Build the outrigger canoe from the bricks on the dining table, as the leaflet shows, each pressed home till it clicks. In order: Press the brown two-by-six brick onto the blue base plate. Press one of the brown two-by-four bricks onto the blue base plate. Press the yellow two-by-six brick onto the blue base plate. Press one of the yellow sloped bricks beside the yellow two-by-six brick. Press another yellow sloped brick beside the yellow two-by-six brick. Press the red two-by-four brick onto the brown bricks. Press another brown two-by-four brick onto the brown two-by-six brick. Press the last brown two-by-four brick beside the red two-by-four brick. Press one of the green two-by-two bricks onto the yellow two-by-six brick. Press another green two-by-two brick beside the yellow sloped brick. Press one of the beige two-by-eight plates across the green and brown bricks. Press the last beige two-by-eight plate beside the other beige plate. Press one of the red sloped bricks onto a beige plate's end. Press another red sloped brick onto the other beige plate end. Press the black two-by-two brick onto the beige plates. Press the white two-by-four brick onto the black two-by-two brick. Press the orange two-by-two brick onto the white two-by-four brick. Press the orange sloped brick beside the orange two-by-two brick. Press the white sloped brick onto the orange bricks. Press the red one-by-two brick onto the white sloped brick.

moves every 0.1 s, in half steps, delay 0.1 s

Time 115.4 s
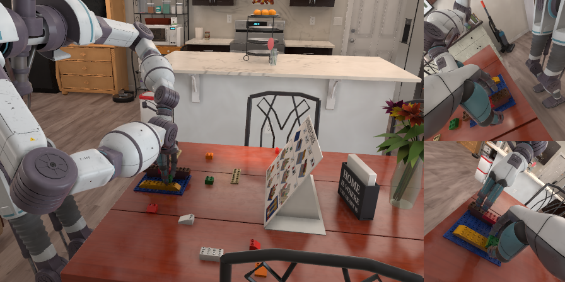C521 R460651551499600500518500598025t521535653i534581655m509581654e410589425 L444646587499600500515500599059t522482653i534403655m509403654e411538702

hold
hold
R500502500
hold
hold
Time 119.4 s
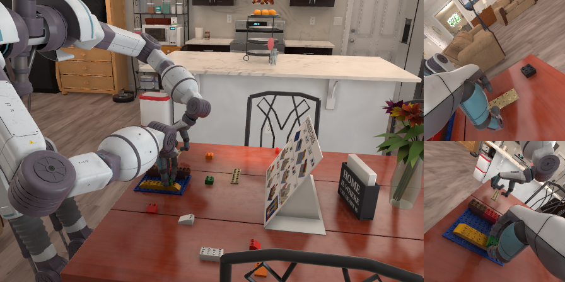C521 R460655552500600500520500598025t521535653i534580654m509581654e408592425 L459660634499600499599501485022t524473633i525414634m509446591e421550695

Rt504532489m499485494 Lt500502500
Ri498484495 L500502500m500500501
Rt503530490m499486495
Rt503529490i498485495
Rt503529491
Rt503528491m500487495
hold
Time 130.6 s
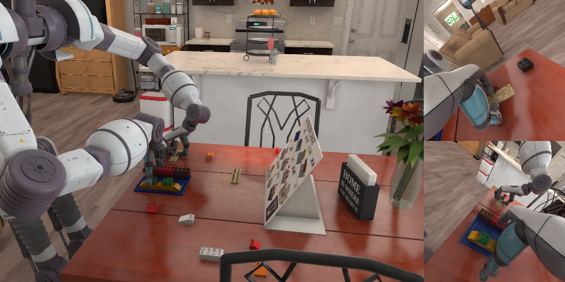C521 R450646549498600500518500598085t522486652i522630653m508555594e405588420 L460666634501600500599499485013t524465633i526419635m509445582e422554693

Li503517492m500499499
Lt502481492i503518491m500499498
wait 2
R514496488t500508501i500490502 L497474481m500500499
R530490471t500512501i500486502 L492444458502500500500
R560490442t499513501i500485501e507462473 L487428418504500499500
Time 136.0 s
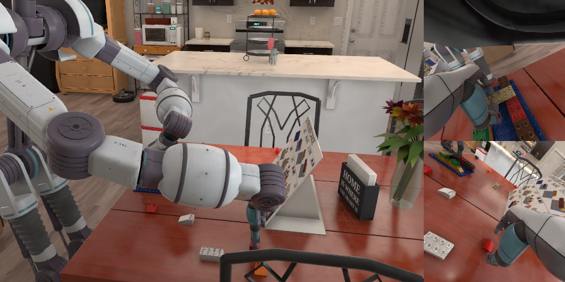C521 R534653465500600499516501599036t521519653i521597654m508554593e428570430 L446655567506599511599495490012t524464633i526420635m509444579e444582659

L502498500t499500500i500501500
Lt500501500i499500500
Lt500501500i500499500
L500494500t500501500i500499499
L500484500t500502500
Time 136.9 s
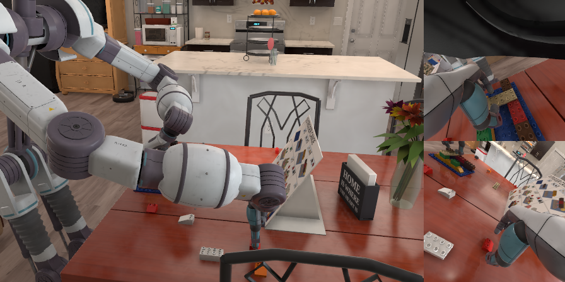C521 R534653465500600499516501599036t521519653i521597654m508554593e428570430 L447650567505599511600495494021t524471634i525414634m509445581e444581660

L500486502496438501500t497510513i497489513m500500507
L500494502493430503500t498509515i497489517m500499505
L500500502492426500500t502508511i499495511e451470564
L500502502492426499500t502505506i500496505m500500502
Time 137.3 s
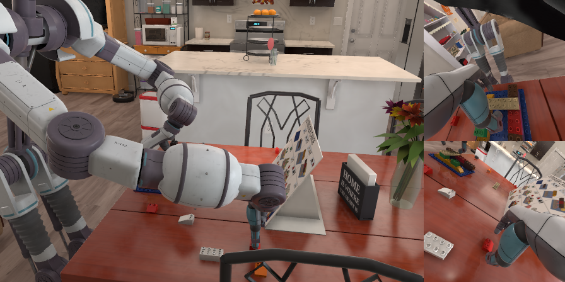C521 R534653465500600499516501599036t521519653i521597654m508554593e428570430 L447646567501600509594496533041t521484647i522399649m509446591e438577670

L500500502492426499500i500498501
L500500502492426499500t499502501
L500502502493426497500
L498502502493426495500
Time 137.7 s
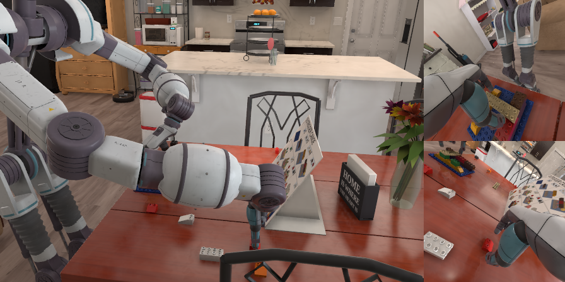C521 R534653465500600499516501599036t521519653i521597654m508554593e428570430 L447646567498600505566498575048t523489653i521394654m509446593e428570682

L498500502493432495500t499501500
L498500500495444495500
L498500500495462495500
L498502500496480497500
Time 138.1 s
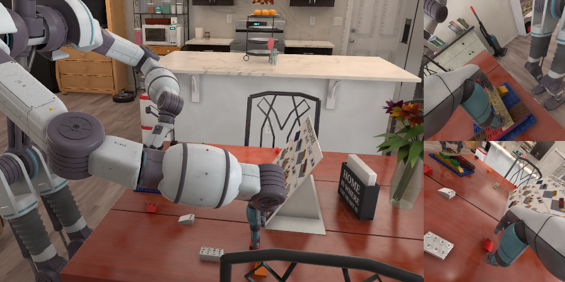C521 R534653465500600499516501599036t521519653i521597654m508554593e428570430 L447646567499600502525499597050t521490653i521394654m509446593e418563692

L500508502498492500500
L500520500
L498530500502500498500
L496540499504500499500
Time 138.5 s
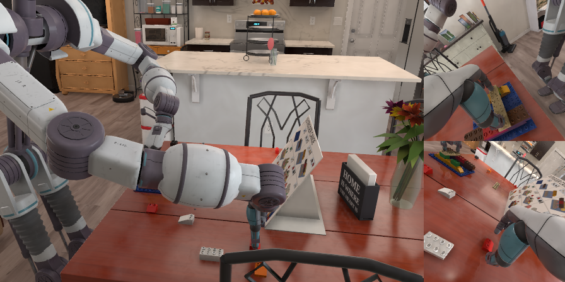C521 R534653465500600499516501599036t521519653i521597654m508554593e428570430 L446647567500600500516500599051t522491653i521394654m509446593e416562693

L494546501500500500500
L497544507489500502500t500497501i501497501
L500544510487502504500t500495501
L505544507491502502500i502495501
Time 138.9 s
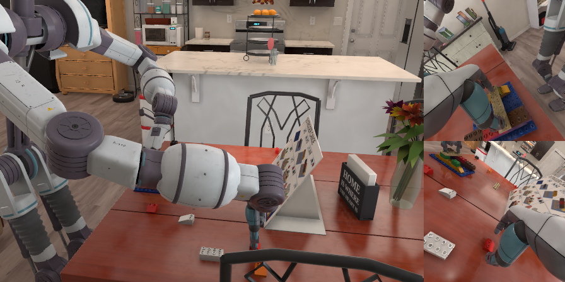C521 R533654465500600499516501599036t521519653i521597654m508554593e428570430 L446648566501600503515497599052t521494652i520397654m509446593e417563692

L503536505493502503500t501495501
L501520504i501495500
L499504504494502501500t500495501
L498488502
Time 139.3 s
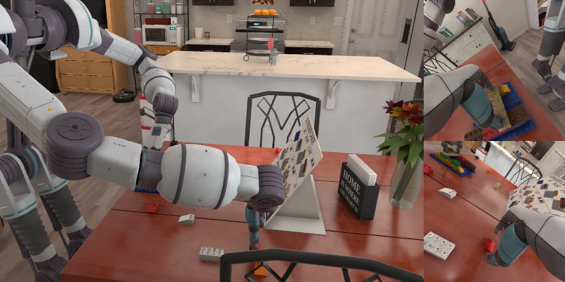C521 R533654465500600499516501599036t521519653i521597654m508554593e428571430 L447648567500600503515497599050t521491653i521394655m509446593e417563692

L501476492
L509470475t500501500
L510476469t500503500i500502500
L509488473
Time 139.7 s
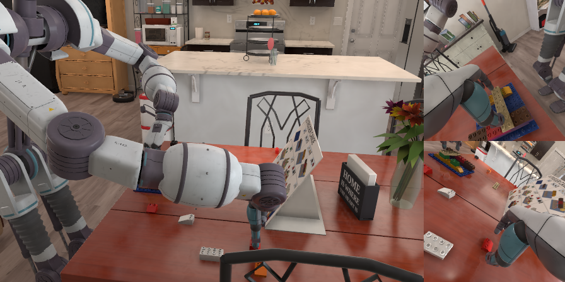C521 R534653465500600499516501599036t521519653i521597654m508554593e428570429 L447644565501600501515499599048t522487654i522391655m509446593e417562693

L506494487
L503498494i499501500
hold
hold
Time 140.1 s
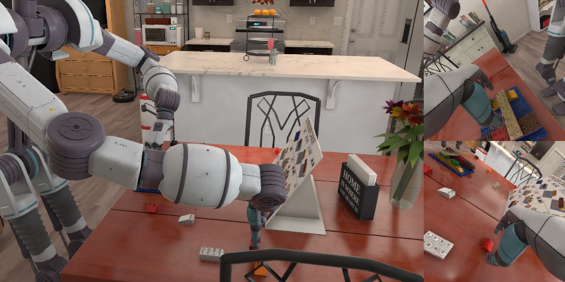C521 R534653465500600499516501599036t521519653i521597654m508554593e428570430 L449642562500600500516500599050t521490654i522393655m509446593e419565691

hold
hold
hold
L500502500
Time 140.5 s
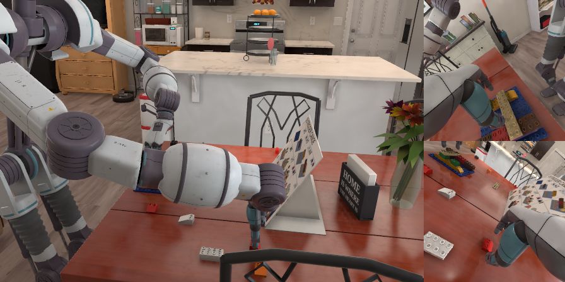C521 R534653465500600499516501599036t521519653i521597654m508554593e428570430 L449642562500600500516500599050t522490654i521394655m509446593e419565691

L498504500e504494499
Le504494499
hold
hold
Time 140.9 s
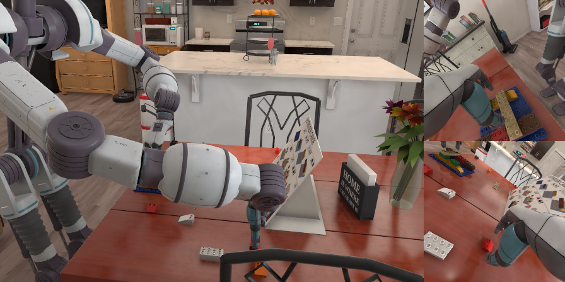C521 R534653465500600499516501599036t521519653i521597654m508554593e428570430 L448642562500600500516500599050t522490654i521394655m509446593e420564690

L500500500
L504498501500502500500i500502500
L515500505500508500500t500498498i500505495
L535502511500520500500t500494493i501508489
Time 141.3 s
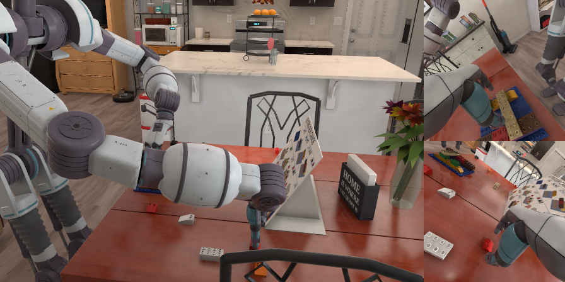C521 R534653465500600499516501599036t521519653i521597654m508554593e428570430 L449642562500600500516500599050t522490654i521394655m509446593e420564690

L568502519500538500500t502490486i503509485
L599502527502556502500t502489482i503509486
L620502531502568502500t502494488i502504492
L628500532502572502500t501496493i501504496
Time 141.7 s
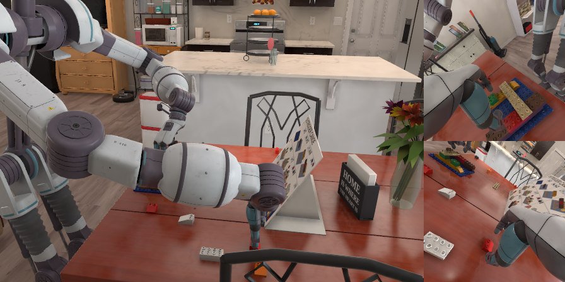C521 R534653465500600499516501599036t521519653i521597654m508554593e428570430 L461642565501600500539500592033t524479641i524406639m509446593e426566686

L630500532502574500500t500495497i500500501
L630502532502574500500t500488496i500507500m500500497
L630510532504576501500t500500499i500501499m500499500
L632518535504576499500t500500501i501504497m500500499
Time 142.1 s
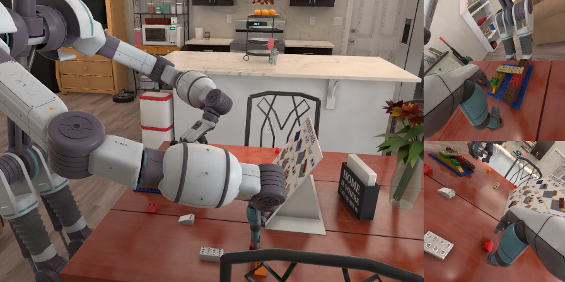C521 R534653465500600499516501599036t521519653i521597654m508554593e428570430 L487642572500600498579501561023t524472633i524410637m509446592e442572669

L632528535505574497500t500505501i500497499m500500502e590496389
L628538534505572497500e586486388
L615546529505566497500e581472395
L595550524505556497500e565474404
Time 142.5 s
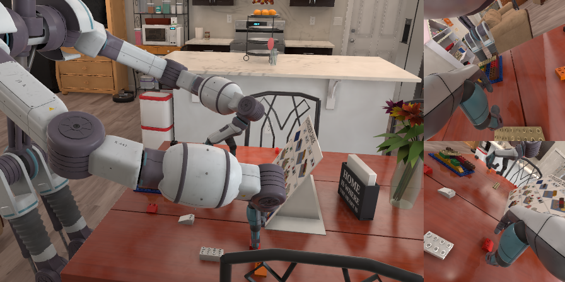C521 R534653465500600499516501599036t521519653i521597654m508554593e428570430 L513648578499600497599501514025t524473633i525411635m509446593e459573648

L564554518507538497500
L533556510505520497500
L511542506
L503522505
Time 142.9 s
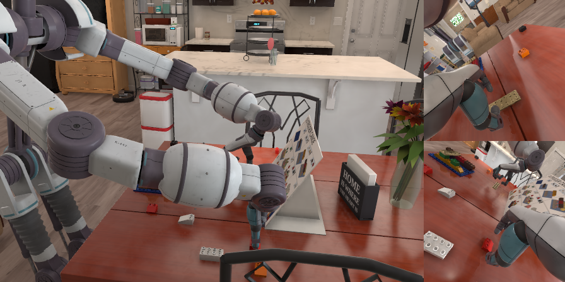C521 R534653465500600499516501599036t521519653i521597654m508554593e428570430 L527658582498600498599502485026t524474633i525410635m509446593e467571631

L500504500503500496500
hold
hold
hold
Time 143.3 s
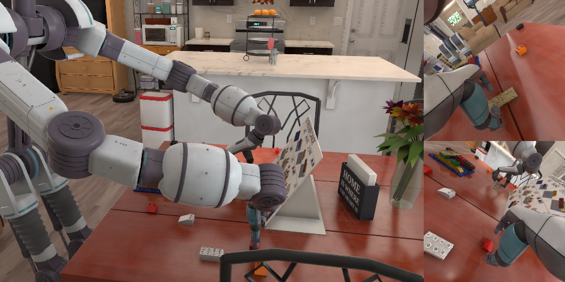C521 R534653465500600499516501599036t521519653i521597654m508554593e428570430 L527661582500600500599500485026t524474633i525410635m509446593e467572631

hold
hold
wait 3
L502514500
L502524502
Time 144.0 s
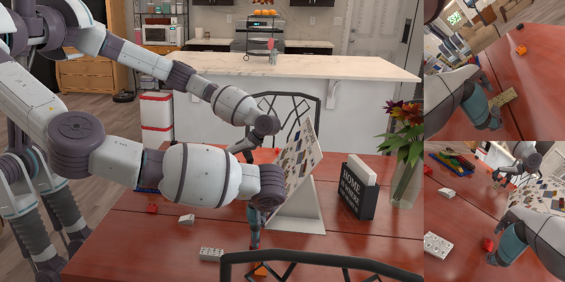C521 R534653465500600499516501599036t521519653i521597654m508554593e428570430 L527661582500600500599500485026t524474633i525410635m509446593e467572631

L502528502
L502518500
L500510500
hold
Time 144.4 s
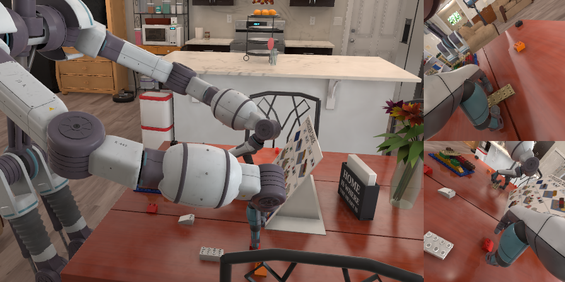C521 R534653465500600499516501599036t521519653i521597654m508554593e428570430 L528666582500600500599500485026t524474633i525410635m509446593e467573628

hold
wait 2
L500502500t500497500i500503500
L500504500t500493500i501507500
Lt500490500i501510500
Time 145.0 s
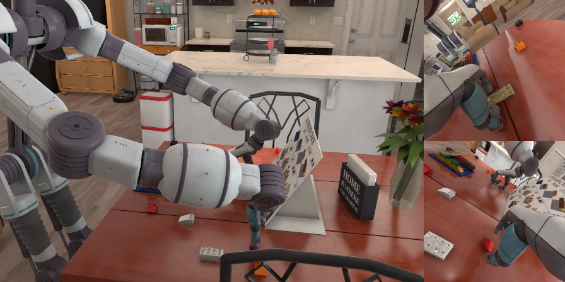C521 R534653465500600499516501599036t521519653i521597654m508554593e428570430 L527666582500600500599500485024t524472633i525411635m509446593e467574628

Lt500497500i500501500
Lt501494498i501505498m500500497
Li501505498m500501496
Li501505499
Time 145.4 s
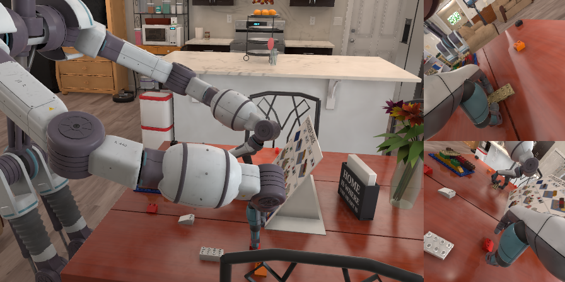C521 R534654465500600499516501599036t521519653i521597654m508554593e428570430 L527666582500600500599500485013t524465632i526417634m509446591e467574628

Lt500496499i500505499m500500496
Lt500494499i501506499
Lt500493498i501507498
Li501508498m500500499
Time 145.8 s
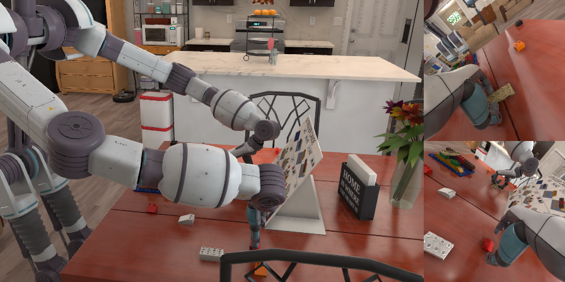C521 R534653465500600499516501599036t521519653i521597654m508554593e428570430 L527666582500600500599500485012t525465633i526418634m509446587e467574628

L493486497t500492497i501509497m500500499
L475458491t500491497m500500498
L442436483502500498500t501490496i502510496
L405430474504502499500e481470580
L374442466506502499500t501488495i502511496e481464578
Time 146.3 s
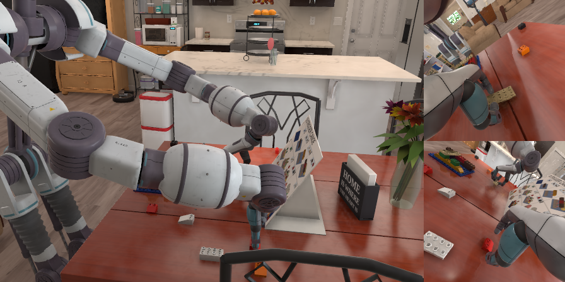C521 R534653465500600499516501599036t521519653i521597654m508554593e428570430 L522659581501600501599499485012t524465633i526419635m509446585e465572635

L359452461506500501500e478474565
L353466458504500503500e472494550
L351482458504500503500t502487495i502512495m500499498e473508536
L355496459506500503500t502486494i502513494e478518522
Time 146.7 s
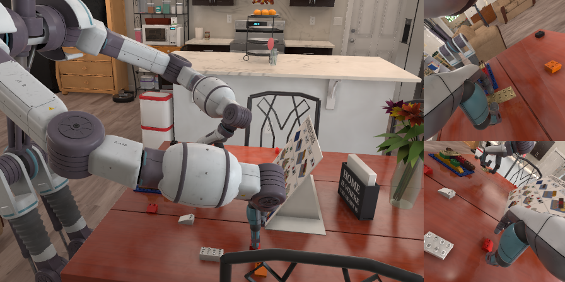C521 R534653465500600499516501599036t521519653i521597654m508554593e428570430 L496649574504600505599497484012t524465633i526419635m509446585e461567649

L363500460506500503500e481522513
L384502466504500503500t502485494i502514494m500500499e485520503
L417510476
L454512487502500502500t502483493i503515493m500500498
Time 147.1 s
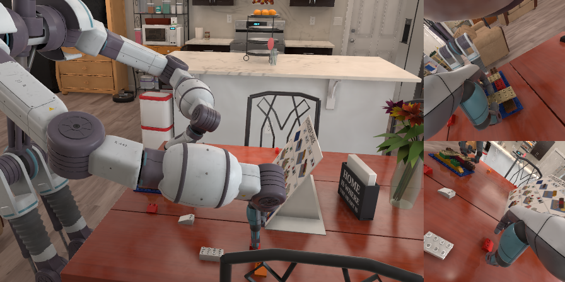C521 R534653465500600499516501599036t521519653i521597654m508554593e428570430 L468648566504599509598497483013t524465634i526419635m509445583e457571653

L481512494i503516493
L496508499t502482492m500500498
Li502517492
L500500500i502516492m500499498
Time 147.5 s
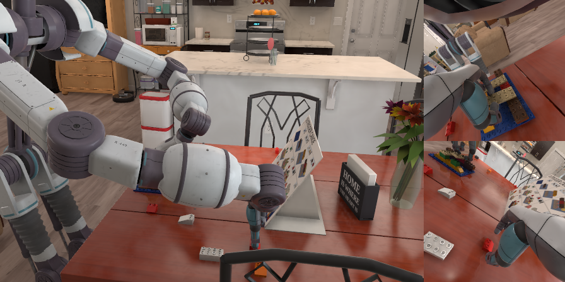C521 R534654465500600499516501599036t521519653i521597654m508554593e428570430 L462650565504599510598498483012t524465634i527419635m509445581e456572652

Lt502483492
Li503515493
hold
hold
